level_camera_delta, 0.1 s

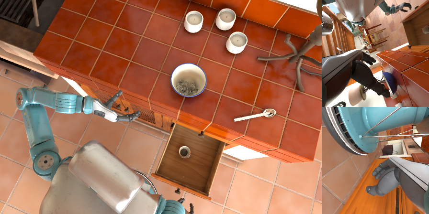R 136 1466 -179, 21 82 54, -93 0 37, 35, tips 16 19 125, 21 71 126, 4 68 126. L -133 882 251, 71 42 56, -62 0 78, 95, tips 15 8 124, 21 -102 126, 5 -102 126. Camera 1857, -1 97 26, 100 1 0

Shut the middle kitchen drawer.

R499518501498501501490t500505500i500494500m500494500 L500500500500500500501t500500500i500500500m500500500
